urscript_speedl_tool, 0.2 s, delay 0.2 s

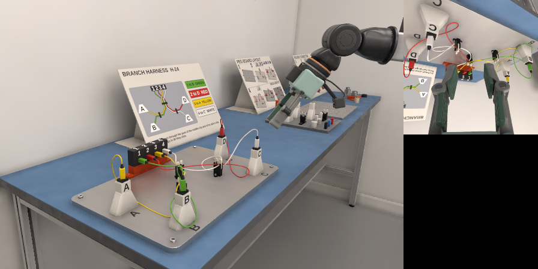R 185 194 775, -56 83 4, -9 -1 -100, 38. Base. Camera 383, 1 29 96, 100 -2 0

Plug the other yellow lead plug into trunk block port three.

speedl(in_tool([-0.001, 0.000, -0.002, 0.00, 0.00, 0.00]), a=5)
rq_move(153)
set_base([0.000, 0.000, 0.00])
